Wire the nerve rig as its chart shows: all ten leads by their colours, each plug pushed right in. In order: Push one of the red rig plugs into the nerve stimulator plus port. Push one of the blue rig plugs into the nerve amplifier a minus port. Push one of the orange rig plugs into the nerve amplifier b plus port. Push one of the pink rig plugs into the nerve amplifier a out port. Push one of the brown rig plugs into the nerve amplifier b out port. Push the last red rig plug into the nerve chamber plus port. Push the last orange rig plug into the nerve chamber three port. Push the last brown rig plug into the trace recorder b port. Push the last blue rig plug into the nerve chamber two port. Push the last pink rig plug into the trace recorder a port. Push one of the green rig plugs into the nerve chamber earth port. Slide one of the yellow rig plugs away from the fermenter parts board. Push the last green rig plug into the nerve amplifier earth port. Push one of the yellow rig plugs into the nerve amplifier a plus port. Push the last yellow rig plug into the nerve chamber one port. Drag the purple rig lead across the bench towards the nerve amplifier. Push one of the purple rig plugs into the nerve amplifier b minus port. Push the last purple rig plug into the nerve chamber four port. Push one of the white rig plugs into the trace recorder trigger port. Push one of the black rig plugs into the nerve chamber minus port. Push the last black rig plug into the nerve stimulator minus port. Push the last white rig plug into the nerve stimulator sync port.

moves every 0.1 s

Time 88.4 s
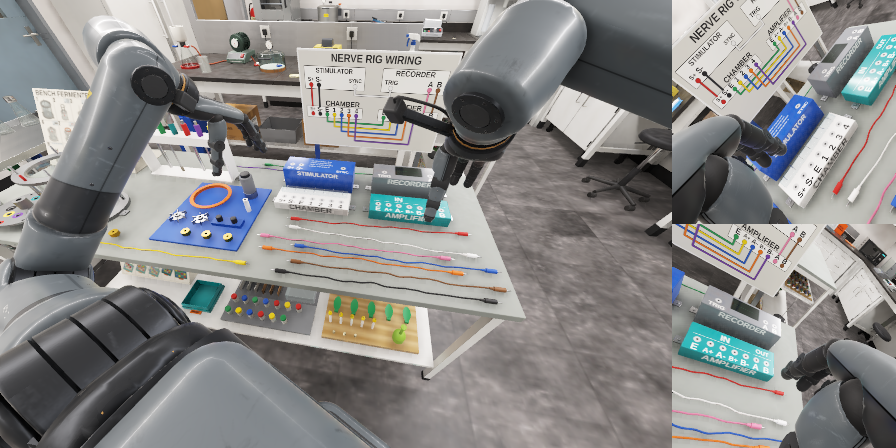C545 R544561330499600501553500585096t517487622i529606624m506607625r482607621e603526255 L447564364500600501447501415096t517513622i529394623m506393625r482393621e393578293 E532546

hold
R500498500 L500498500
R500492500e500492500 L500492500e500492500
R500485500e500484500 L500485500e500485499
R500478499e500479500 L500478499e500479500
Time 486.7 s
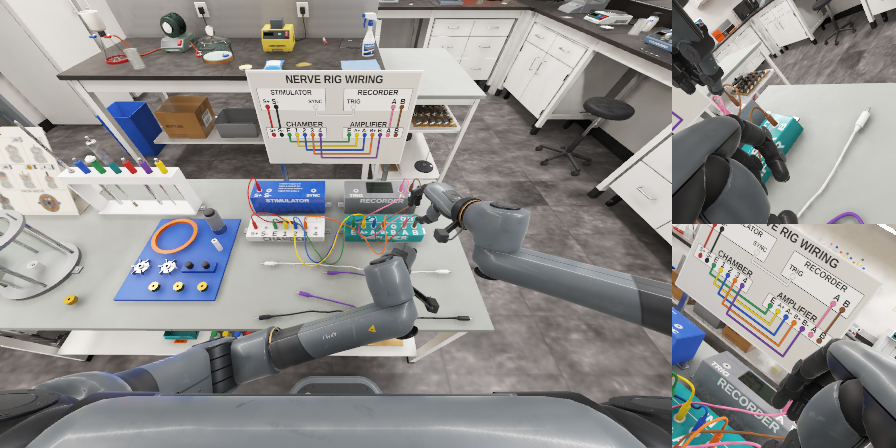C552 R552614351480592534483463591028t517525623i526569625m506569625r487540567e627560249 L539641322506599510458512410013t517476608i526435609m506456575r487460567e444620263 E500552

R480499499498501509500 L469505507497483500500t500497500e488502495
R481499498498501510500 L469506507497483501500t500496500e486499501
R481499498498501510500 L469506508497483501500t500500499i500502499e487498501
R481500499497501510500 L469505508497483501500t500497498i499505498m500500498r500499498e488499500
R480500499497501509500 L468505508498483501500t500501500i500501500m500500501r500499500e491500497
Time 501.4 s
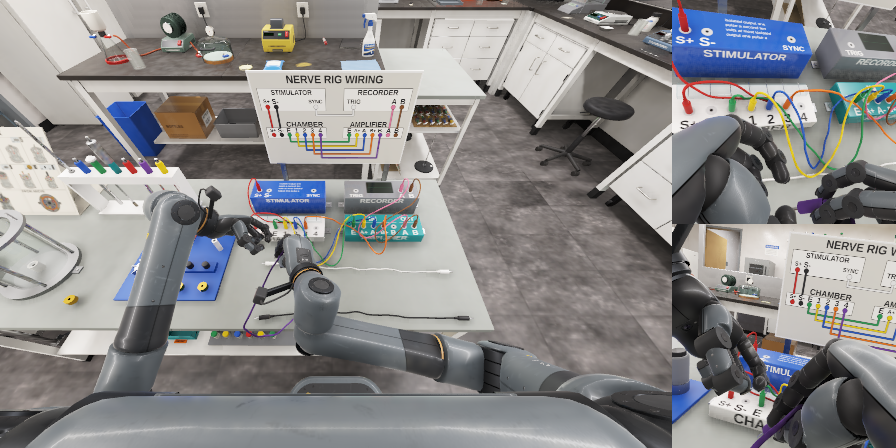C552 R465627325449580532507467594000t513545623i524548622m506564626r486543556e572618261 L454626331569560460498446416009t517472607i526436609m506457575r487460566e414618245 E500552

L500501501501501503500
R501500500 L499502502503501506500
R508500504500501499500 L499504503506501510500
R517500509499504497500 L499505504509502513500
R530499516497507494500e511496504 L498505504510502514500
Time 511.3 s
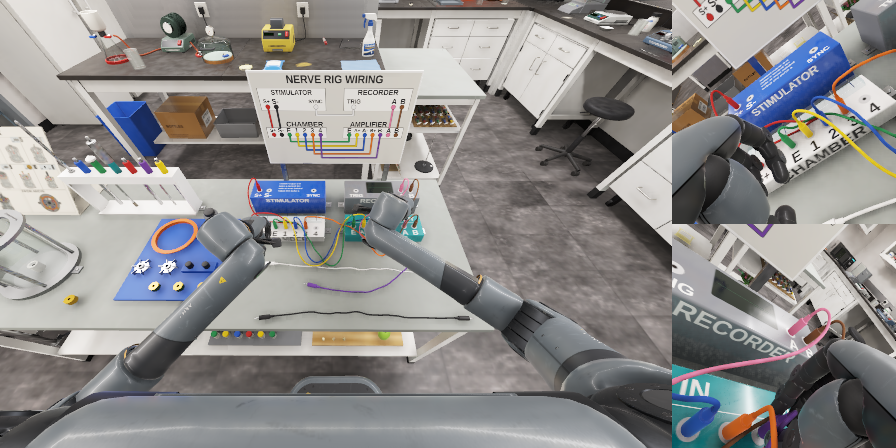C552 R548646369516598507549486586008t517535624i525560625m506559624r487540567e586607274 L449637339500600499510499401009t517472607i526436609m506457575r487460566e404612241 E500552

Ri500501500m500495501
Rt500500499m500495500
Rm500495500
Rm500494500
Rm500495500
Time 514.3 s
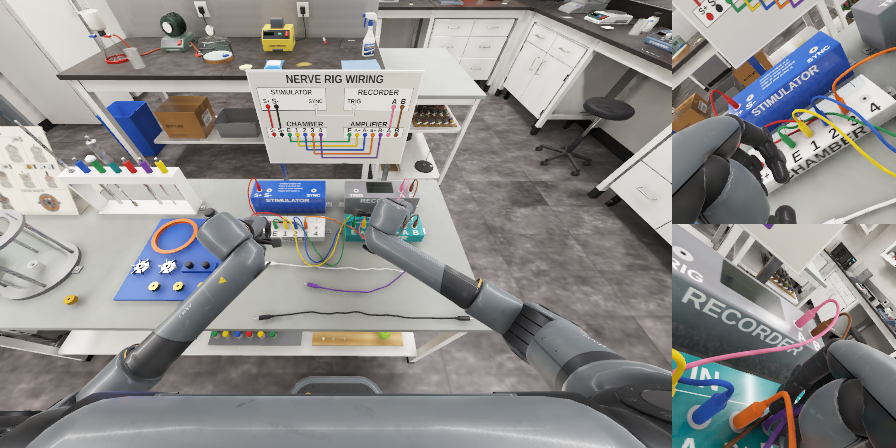C552 R548650368516598507549486586000t517541622i525562625m506548622r487542559e587607273 L449637339500600499510499401009t517472607i526436609m506457575r487460566e404612241 E500552

R501488499t500483502i501507499m500519502r500499509 L505501496
R499478499501500501500t500483502i501507500m500515502r500500507 L510503494
R492467497503497504500t500487500i500503500m500508500r500500503 L516506492
R484462494504494507500m500503500e509496497 L520507489
R479467490505491510500t500498500i500499500r500500499 L523508487
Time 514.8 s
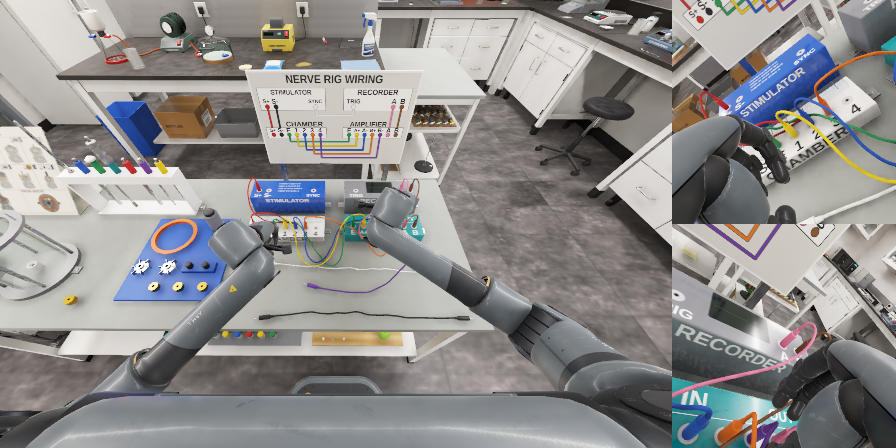C552 R545637367511599511546485588033t517520623i526569624m506569624r487540568e589606272 L455639336500600499510499401009t517472607i526436609m506457575r487460566e407614240 E500552

R476476488506489512500t500501500 L523508487
R475483488506489513500t500504500 L523508487500501500500
R474485489506489513500t500504500 L523508487
R474486488506489514500t500504500 L523509488
R475485488506489514500 L523509488500500500500
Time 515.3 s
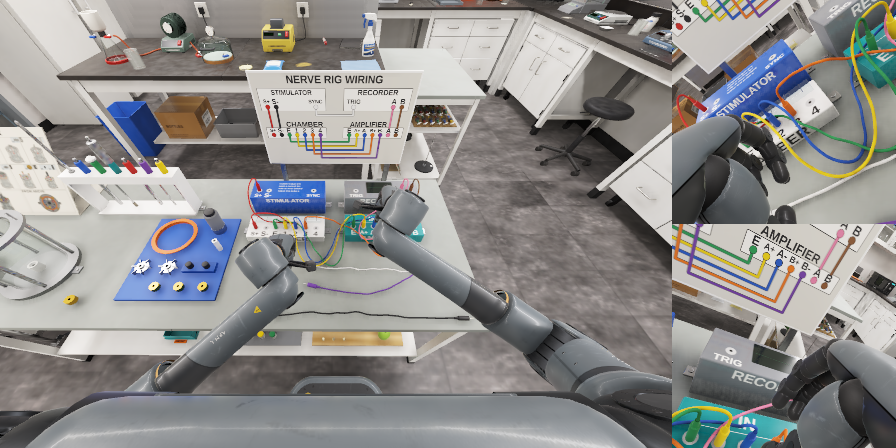C552 R530626361484596522531484594028t517524623i525569624m506569624r487540567e593608265 L468644329500600500509500400009t517472607i526436609m506457575r487460566e412617239 E500552

R475485488506489514500e507502486 L523509488
R475485488507489513500e507501487 L522511488
R475486488507489513500 L519515489
R474486489506489514500 L516519491
R474486489506489514500 L510523494
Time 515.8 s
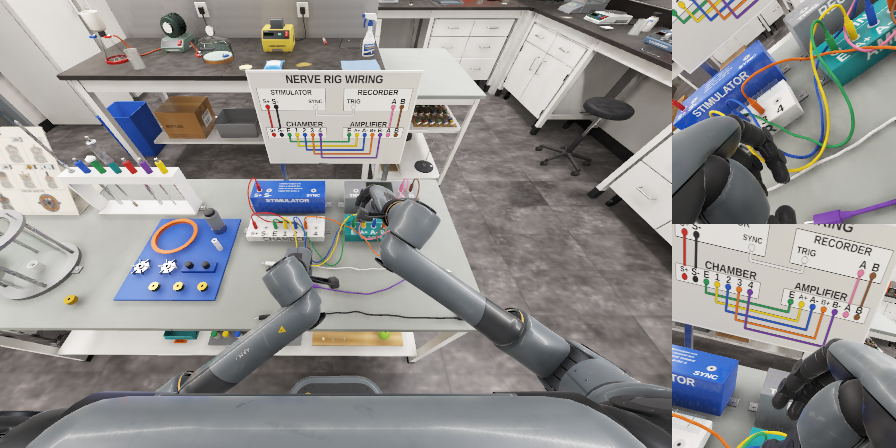C552 R517619355459587527517479596027t517525623i525569624m506569624r487540567e595609257 L478650324499600500509500400009t517472607i526436609m506457575r487460566e417619237 E500552

R476486489506489513500 L504525497e498499497
R480489491505491511500 L502521499
R485492494504493508500 L500515501
R492496497 L500508500
hold
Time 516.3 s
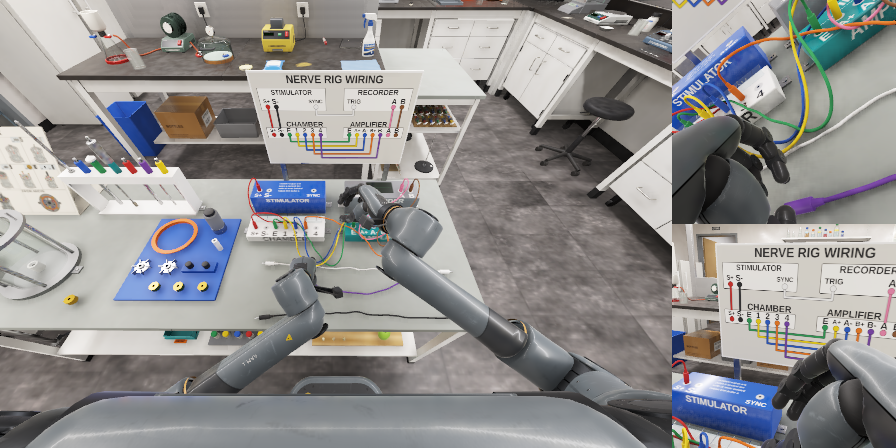C552 R505612351439575526506472596027t517525623i525569624m506569624r487540567e595610254 L480661322500600499509500400009t517472607i526436609m506457575r487460566e417619236 E500552

R500500500500500501500 L500500500
hold
hold
hold
L499502499
L498504499
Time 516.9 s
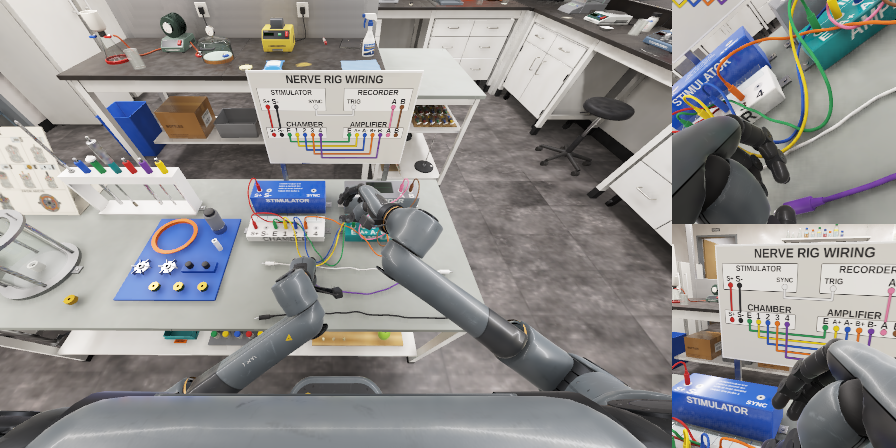C552 R505612351438574526506472596027t517525623i525569624m506569624r487540567e595610253 L479661322500600500509500400009t517472607i526436609m506457575r487460566e417619235 E500552

L498505499
L498505499
L499506499
L500506499
L500506499
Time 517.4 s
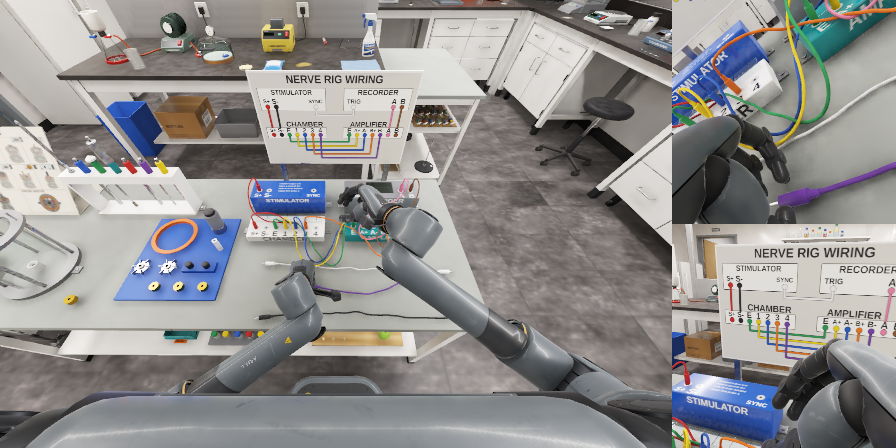C552 R505612351438574526506472596027t517525623i525569624m506569624r487540567e595610253 L479664322500600499509500400009t517472607i526436609m506457575r487460566e417619235 E500552

L500506500
L500505500
L500505500
L500505500
L500500500t500501500
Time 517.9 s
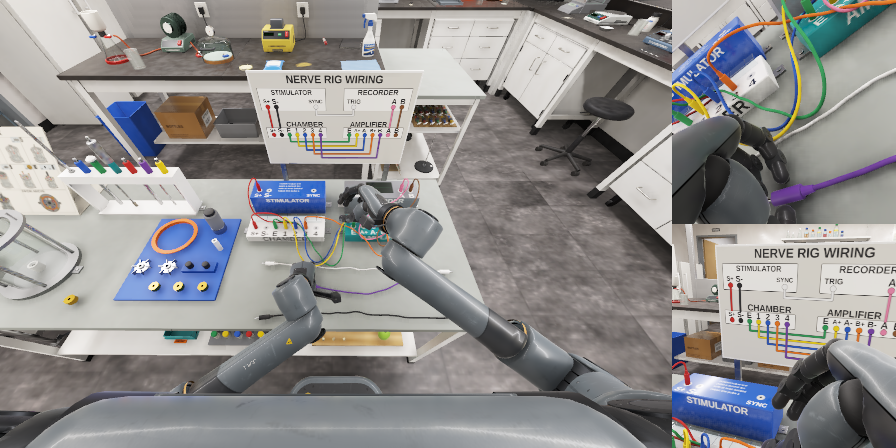C552 R505612351438574526506472596027t517525623i525569624m506569624r487540567e595610253 L479666322500600500509500400009t517472607i525436608m506457575r487460566e417619234 E500552

Lt500498499i500503499m500500499r500500499
L500500500t501495499i500506498m500500497r500500497
Lt501492498i499508497
Lt501493498m500500497r500500497
Lt500494498i499505498m500500497r500500497
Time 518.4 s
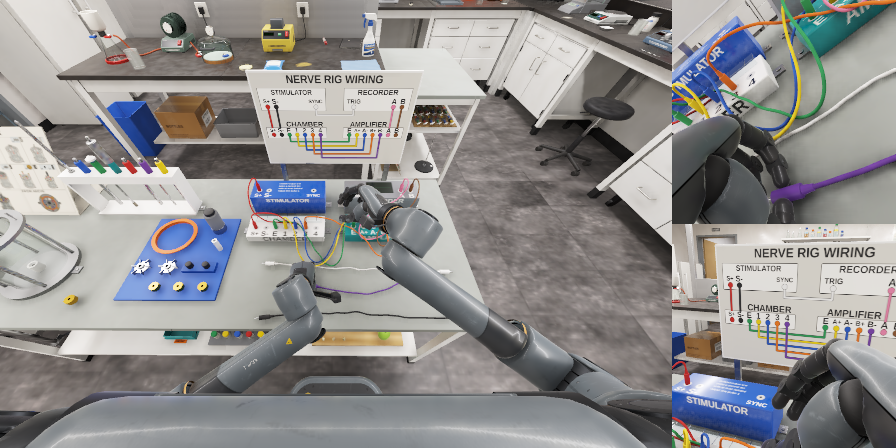C552 R505612351438574526506472596027t517525623i525569624m506569624r487540567e595610253 L479666322500600500509500400000t518466606i525442606m506457572r487460563e417619234 E500552

Lt500496499i500503499m500500497r500500497
Lt500502501i500500501m500500497r500500497
Lt500504502i500498502m500500497r500499498
Lt500503501i500499501m500499500r500499500
Lt500499500i500501500m500500501r500499501
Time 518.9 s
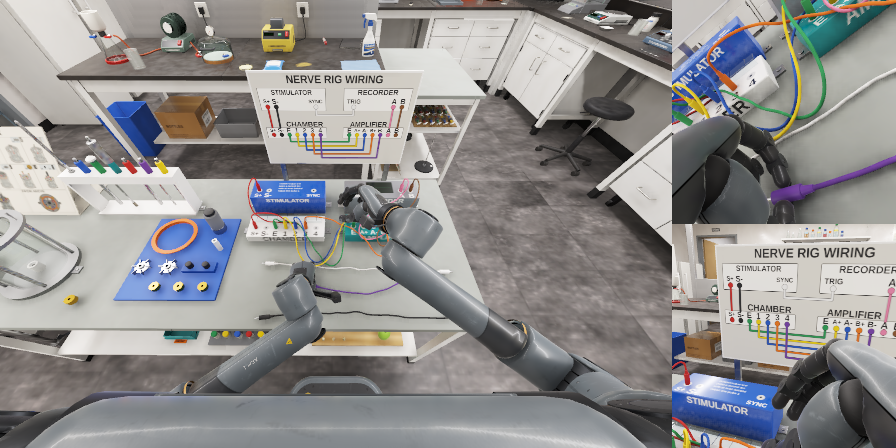C552 R505612351438574526506472596027t517525623i525569624m506569624r487540567e595610253 L479666322500600500509500400002t518468607i525441608m506456567r487459560e417619234 E500552

L500501500t500494499i499505498m500500499r500499500
Lm500500497r500499498
L500501500
L500502500i500504499m500499498r500499498
Lm500499498r500499498
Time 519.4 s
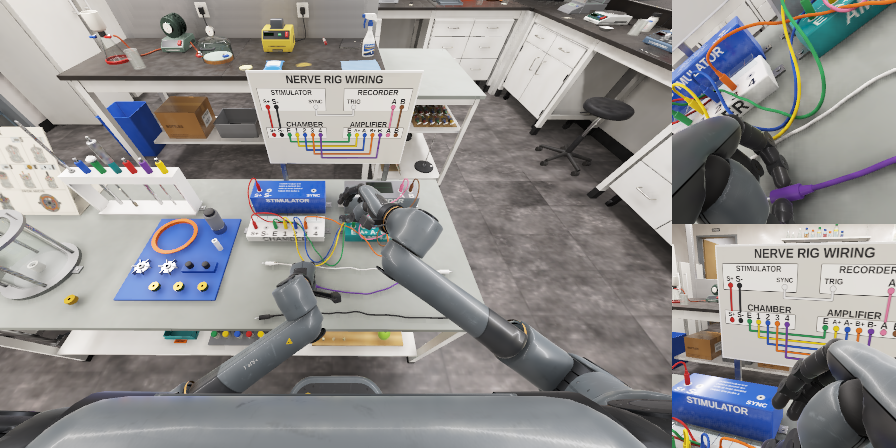C552 R505612351438574526506472596027t517525623i525569624m506569624r487540567e595610253 L479666322500600500509500400000t517466607i525443608m506456566r487458558e417619234 E500552

hold
Lt501496498i500504498
hold
hold
L500499499
L500491499t501493497i499507497
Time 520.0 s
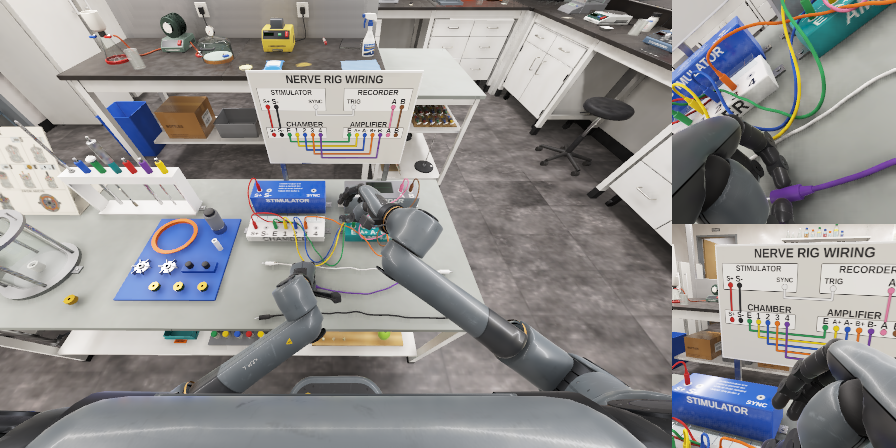C552 R505612351438574526506472596027t517525623i525569624m506569624r487540567e595610253 L479666322500600499509499400000t517466607i525443608m506455564r486457557e417619234 E500552

L499479500t502491497i500508496
L496468502498499496500
L492463503495499492500t502490497i499508496
L489468503492499489500t502491496
L488476504491498487500
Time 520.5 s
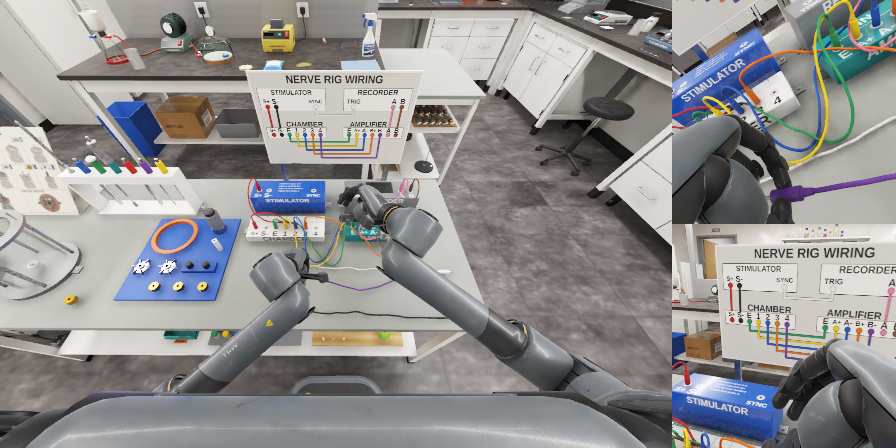C552 R505612351438574526506472596027t517525623i525569624m506569624r487540567e595610253 L476650323513599491510490401000t516464607i525444608m506455564r486457557e416619234 E500552

L488482504490498486500
L488484504490498486500e495498502
L487486504490498486500
R498500499 L487487504490497486500
R491502494 L487488504491497485500
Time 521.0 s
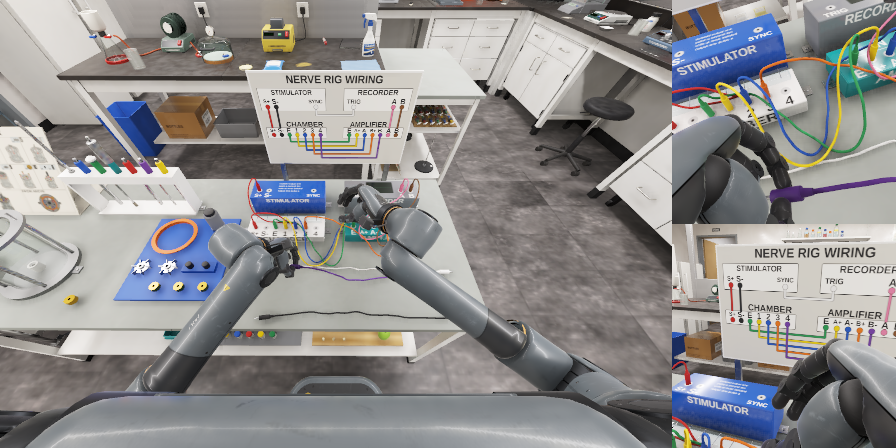C552 R505612351438574526506472596027t517525623i525569624m506569624r487540567e595611253 L470643324536590477510471405000t516464607i525444608m506455564r486457557e414618235 E500552

R483504487 L488489504491498485500
R472507479 L487489503490498486500
R463509473 L487489503490498486500
R459510470e472516489 L487489504491498486500
R459509470e472514489 L488489504491498486500
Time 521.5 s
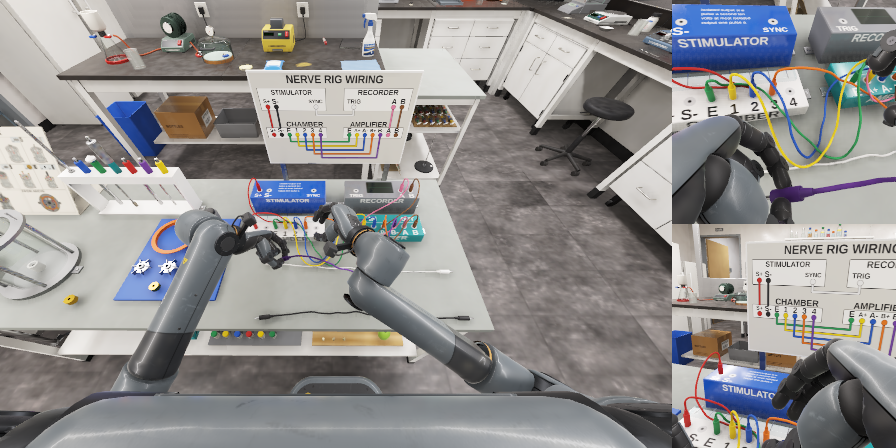C552 R489616339438574526506472596027t517525623i525569624m506569624r487540567e584618249 L465636326560572465503454411000t516464607i525444608m506455564r486457557e415619237 E500552

R459510471e471512488 L491492503492498489500
R461509472e472510488 L494494501494499492500
R468508476e477507490 L496497500
R477505483
R488503491
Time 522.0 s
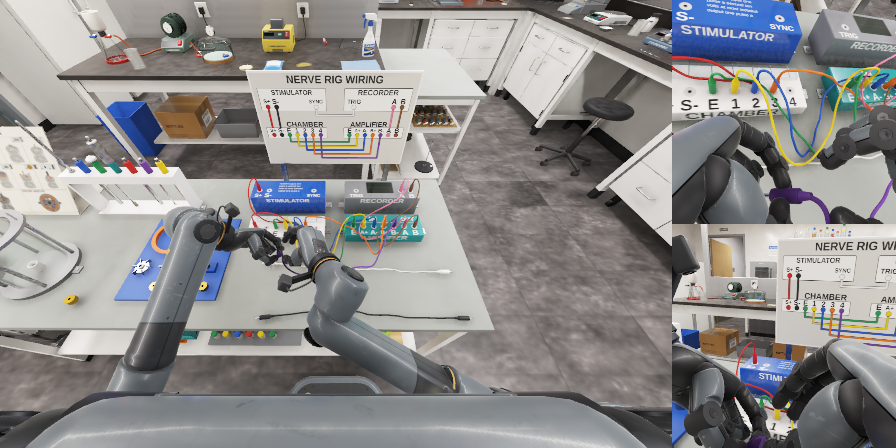C552 R470621326439575526506472596027t516525623i525569624m506569624r487540567e570623243 L462633326569560460498446416000t515464606i525444609m506455564r486457557e416619239 E500552

hold
Lt505492497i499509495
R500500500t501499500
hold
R499500500t501498501
hold
